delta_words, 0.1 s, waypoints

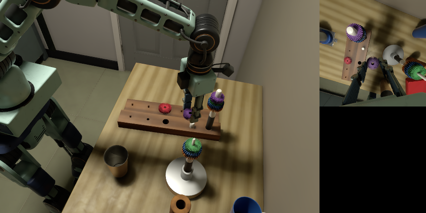R 106 598 481, 0 100 1, 34 1 -94, 43. Base. Camera 808, 1 77 64, 100 -1 0

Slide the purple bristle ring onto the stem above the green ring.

R up 50 near 60 tipaway 0 close 6 B500500500
